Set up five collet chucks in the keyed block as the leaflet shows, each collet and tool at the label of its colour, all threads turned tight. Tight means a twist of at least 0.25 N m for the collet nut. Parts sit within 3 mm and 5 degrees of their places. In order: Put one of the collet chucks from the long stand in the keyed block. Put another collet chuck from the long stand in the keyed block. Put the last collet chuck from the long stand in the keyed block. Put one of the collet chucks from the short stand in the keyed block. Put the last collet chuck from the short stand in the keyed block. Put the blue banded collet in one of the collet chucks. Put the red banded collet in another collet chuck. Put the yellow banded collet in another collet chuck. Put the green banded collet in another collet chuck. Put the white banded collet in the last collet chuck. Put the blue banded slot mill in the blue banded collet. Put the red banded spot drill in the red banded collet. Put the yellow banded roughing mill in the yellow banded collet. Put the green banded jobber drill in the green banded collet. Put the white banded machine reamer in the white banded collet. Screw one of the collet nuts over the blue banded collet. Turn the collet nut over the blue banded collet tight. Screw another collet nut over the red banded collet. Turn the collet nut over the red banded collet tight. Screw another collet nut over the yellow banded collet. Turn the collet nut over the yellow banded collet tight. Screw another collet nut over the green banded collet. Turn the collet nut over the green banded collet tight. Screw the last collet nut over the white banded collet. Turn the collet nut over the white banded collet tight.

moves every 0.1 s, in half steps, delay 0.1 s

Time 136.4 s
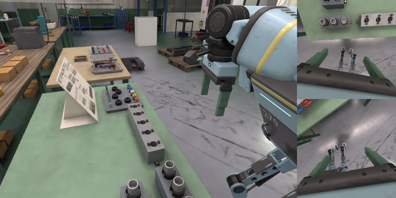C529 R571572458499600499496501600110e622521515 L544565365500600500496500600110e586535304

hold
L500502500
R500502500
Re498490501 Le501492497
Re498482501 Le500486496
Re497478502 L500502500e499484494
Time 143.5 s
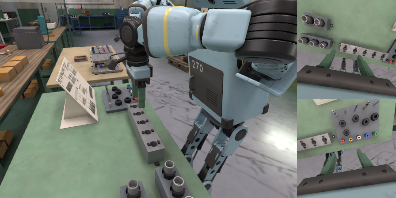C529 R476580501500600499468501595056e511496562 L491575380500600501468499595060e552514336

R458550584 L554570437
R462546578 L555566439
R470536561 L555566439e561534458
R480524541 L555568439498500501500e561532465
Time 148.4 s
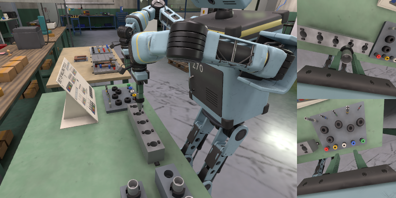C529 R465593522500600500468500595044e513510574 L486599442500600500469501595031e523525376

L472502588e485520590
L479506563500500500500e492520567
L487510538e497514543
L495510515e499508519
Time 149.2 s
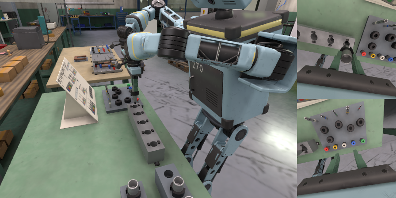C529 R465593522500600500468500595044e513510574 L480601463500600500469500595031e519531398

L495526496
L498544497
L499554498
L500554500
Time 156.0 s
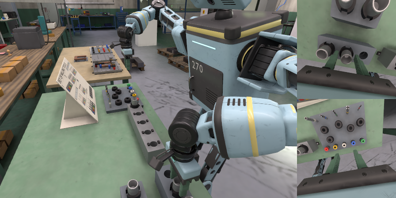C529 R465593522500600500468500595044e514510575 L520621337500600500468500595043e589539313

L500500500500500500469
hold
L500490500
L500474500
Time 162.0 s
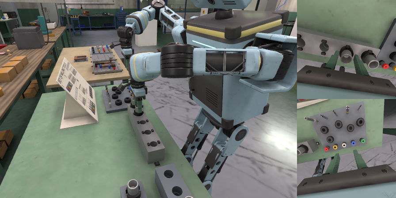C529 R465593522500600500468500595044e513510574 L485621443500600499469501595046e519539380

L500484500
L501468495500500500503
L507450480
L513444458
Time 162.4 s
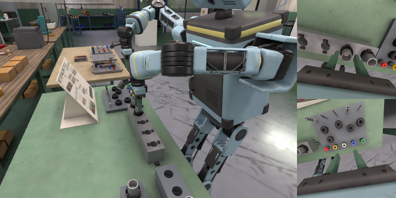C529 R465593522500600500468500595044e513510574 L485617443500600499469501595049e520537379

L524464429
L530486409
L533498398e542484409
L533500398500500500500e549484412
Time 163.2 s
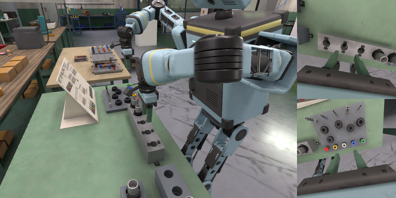C529 R465593522500600499468501595044e513510575 L497609405500600500469500595049e537529344

L533502398e574502432
L532500399e579502436
L533502398e582506441
L533500398e582506450
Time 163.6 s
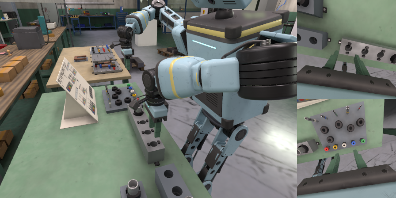C529 R465593522500600499468501595044e513510574 L505609382500600500469500595049e554529329

L533500398
L535502397
L533502398
L533500398
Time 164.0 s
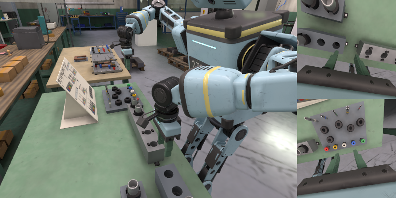C529 R465593522500600499468501595044e513510574 L512610359500600500469500595049e574532318

L532500396e577512481
L533502398
L532502403
L528506412
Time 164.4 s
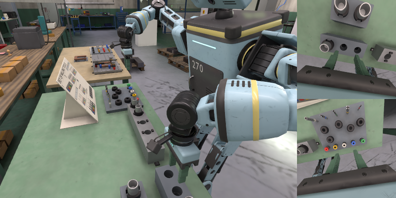C529 R465593522500600499468501595044e514510574 L520610337500600501469499595049e591535314

L520510435
L512514461
L506508483
L501502495
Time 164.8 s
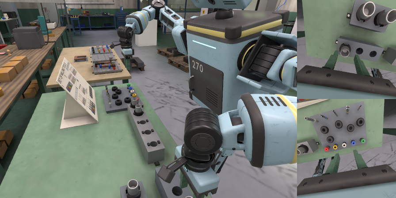C529 R465593522500600500468500595044e513510574 L525612322500600501469499595049e600539313

hold
hold
L501518502
L501534502
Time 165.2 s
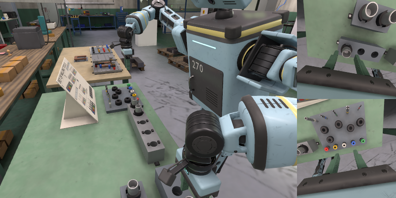C529 R465593522500600500468500595044e513510574 L525612321500600500469500595049e600539313

L501540502499498498500
L501534502
L501520502
L500506500
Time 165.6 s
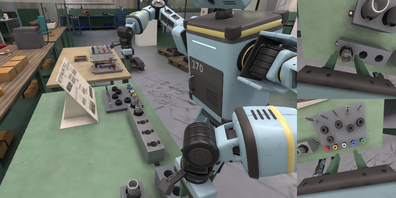C529 R465593522500600500468500595044e513510574 L525620321501600500468501595049e598540313

hold
L500500500500500500460
L500500500500500500460
L500500500500500500460
L500500500500500500466
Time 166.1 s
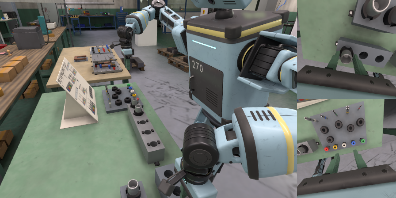C529 R465593522500600500468500595044e513510574 L525621321501600500468501595034e598541313

L500498500
L500484500
L500466500
L498440501
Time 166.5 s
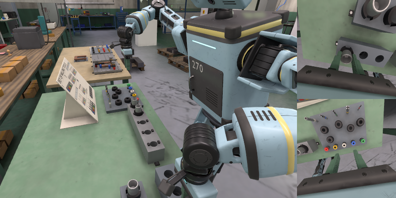C529 R465593522500600500468500595044e513510574 L525620321501600500468500595031e598541313

L498420504498500501500
L494418517
L488430539
L478456566e465474504
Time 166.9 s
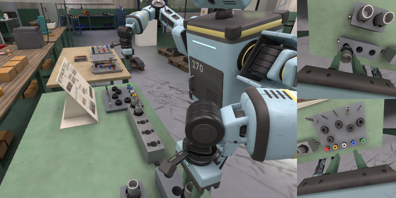C529 R465593522500600500468500595044e514510574 L525605323500600499468501595031e600538313

L469480587e450472506
L468494597e440474509
L468496597e434476513
L468500597e428480516
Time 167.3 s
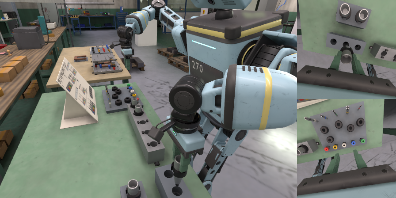C529 R465593522500600500469500595044e514510574 L519599341500600499468501595031e590532314

L468498597e423480523
L468494597e424480528
L468496597e420480534
L468500597e420486537
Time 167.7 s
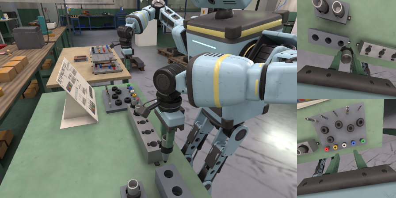C529 R465592522500600500468500595044e514509574 L511599362500600499468501595031e573528319

L468494597501500502500e422486545
L468498597e422486552
L468496597e425488557
L470498596e427494561
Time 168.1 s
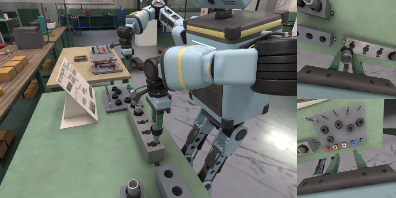C529 R465593522500600500468500595044e514510574 L504599384500600499468501595031e555525329

L468496597e431494565
L468498597e434498570
L467494595e441498573
L471498590e448500574
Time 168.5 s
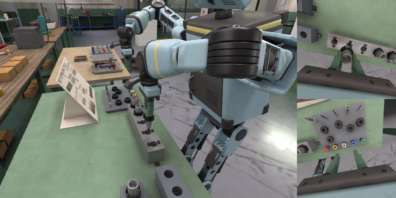C529 R465593522500600500468500595044e513510574 L497599405500600499468501595031e539524344

L475502581e456504567
L481506559e469506550
L488512535e481510532
L495506515e494504513
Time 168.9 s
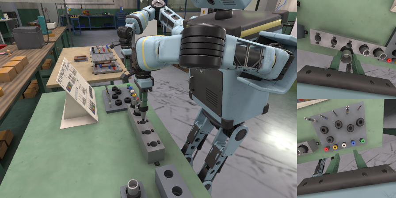C529 R465593522500600500468500595044e513510574 L491601423500600498468502595031e529525359

Le499500503
hold
hold
L499508498502502499500
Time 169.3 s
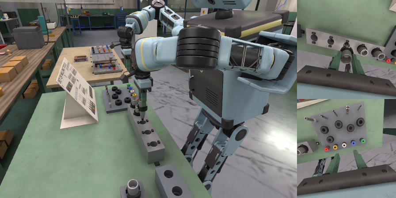C529 R465593522500600500468500595044e513510574 L491602425500600499468501595031e528526361

L499524498
L501544497
L502554499
L501552502
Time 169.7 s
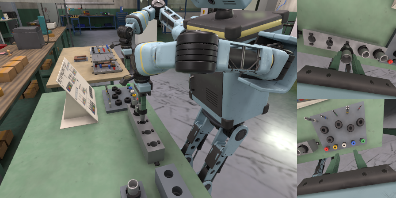C529 R465593522500600500468500595044e513510574 L491608425500600499469501595031e527529361

L501542502e494520506
L501530502e496512505
L500520500e497510502
L500514500e498508501
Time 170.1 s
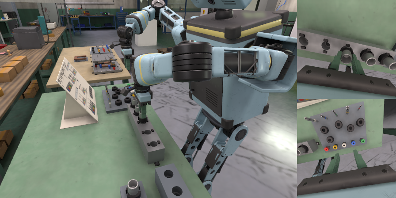C529 R465593522500600500468500595044e513510574 L491618425500600499469501595031e526535362

L502512499e500508500
L500506500e500504500
L500502500
hold
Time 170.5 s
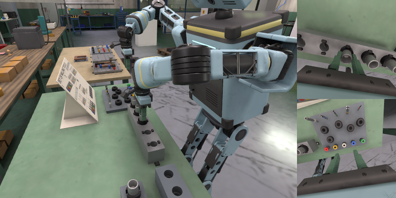C529 R465593522500600500468500595044e514510574 L491621425500600499469501595031e525537362

hold
L500498500
hold
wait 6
L500496500500500500515
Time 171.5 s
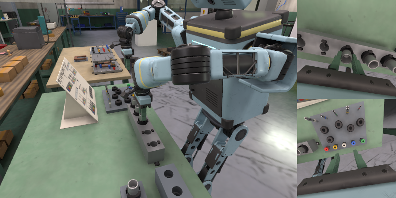C529 R465593522500600500468500595044e514510575 L491621425500600499469501595031e525537362

L500500500
hold
hold
hold
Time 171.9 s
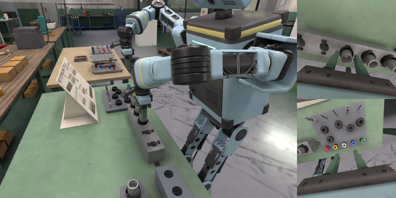C529 R465593522500600500468500595044e513510575 L491621425500600499469501595046e525537362

L500490500
L500476500501500502503
L500458488
L499442470
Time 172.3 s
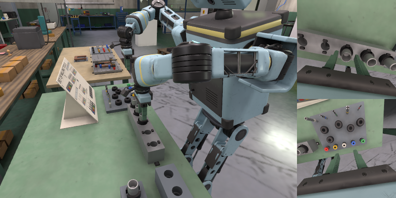C529 R465593522500600500468500595044e513510574 L491618425500600499469500595049e526535362

L496450445
L495476415
L496494396
L495500392e548498435
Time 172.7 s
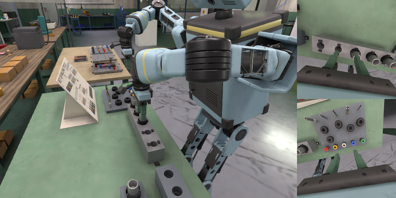C529 R465593522500600499468501595044e513510575 L490609413500600500469500595049e532530352

L494502393e548498443
L494502393e548502447
L495502395
L494502393
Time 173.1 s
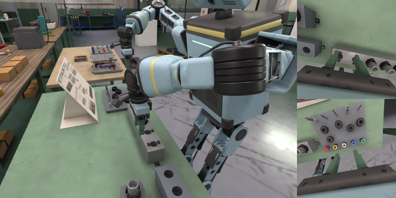C529 R465593522500600499468501595044e513510574 L489609386500600500469500595049e543531338

L495504392
L495502392
L494500393
L495502395e531504478
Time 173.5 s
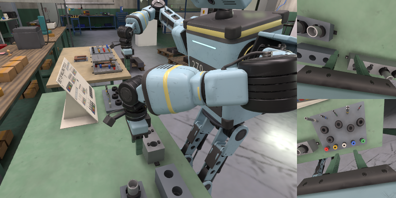C529 R465593522500600499468501595044e513510574 L488609362500600500469500595049e553533328

L494504397
L494504402
L495508420
L497514446499500498500
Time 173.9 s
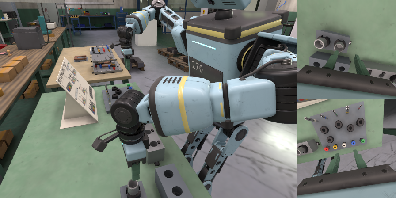C529 R465593522500600500468500595044e514510575 L486610339499600501469499595049e560535324

L500512472
L499504491
hold
hold
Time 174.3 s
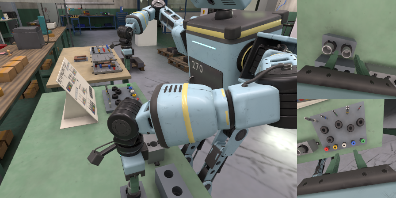C529 R465593522500600500468500595044e514510575 L486612334500600500469500595049e560537323

L501518502
L501534502498498501500
L503540501
L501534502
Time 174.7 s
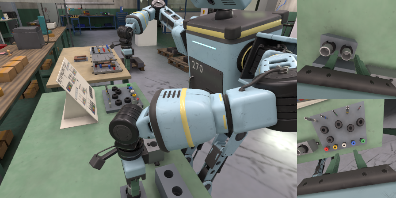C529 R465593522500600500468500595044e513510575 L486617334500600499468501595049e560539323

L500522500
hold
hold
L500498500500500500460
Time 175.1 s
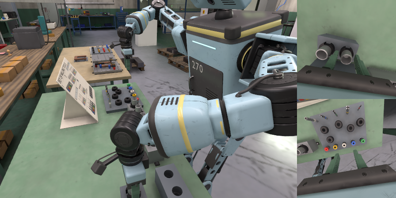C529 R465593522500600500468500595044e514510575 L486621334500600499468501595049e559541324

L500500500500500500460
L500500500500500500460
L500500500500500500469
L500498500
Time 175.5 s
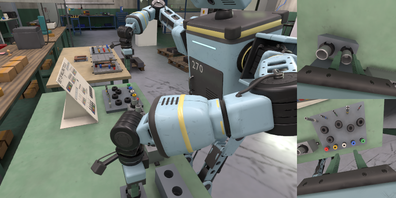C529 R465593522500600500468500595044e513510575 L486620334500600499468501595031e559541324

L500484500
L500466500
L498440501e509468499
L500422504e511460498
L501418518e509464499
